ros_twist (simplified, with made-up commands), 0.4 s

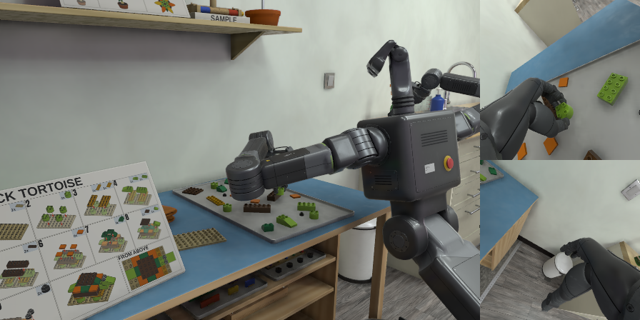R 321 -388 1002, 0 0 -100, 100 0 0, 96, tips 15 -12 123, 21 106 124, 4 106 125, -13 107 122, -28 104 102. L 425 193 802, 0 -1 -100, -34 94 -1, 23, tips 14 -27 124, 24 -66 126, 6 -64 125, -10 -40 61, -21 -40 55. Base. Camera -657 1149 1254, 79 -57 -23, -58 -81 0

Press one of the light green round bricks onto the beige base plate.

right_twist: {linear: {x: -0.001, y: 0.001, z: 0.001}, angular: {x: 0.00, y: 0.00, z: 0.00}}
right_gripper: {position: 0.096}
right_thumb: {thumb_x: 0.000, thumb_y: 0.000, thumb_z: 0.000}
right_index: {index_x: 0.000, index_y: 0.000, index_z: 0.000}
right_middle: {middle_x: 0.000, middle_y: 0.000, middle_z: 0.000}
right_ring: {ring_x: 0.000, ring_y: 0.000, ring_z: 0.000}
right_little: {little_x: 0.000, little_y: 0.000, little_z: 0.000}
left_twist: {linear: {x: -0.041, y: 0.240, z: 0.010}, angular: {x: 0.02, y: 0.01, z: -0.34}}
left_gripper: {position: 0.009}
left_thumb: {thumb_x: 0.001, thumb_y: -0.008, thumb_z: -0.006}
left_index: {index_x: -0.002, index_y: 0.010, index_z: -0.003}
left_middle: {middle_x: 0.000, middle_y: 0.004, middle_z: -0.003}
left_ring: {ring_x: 0.000, ring_y: -0.002, ring_z: -0.010}
left_little: {little_x: -0.001, little_y: 0.000, little_z: -0.006}
cmd_vel: {linear: {x: 0.000, y: 0.000}, angular: {z: 0.000}}
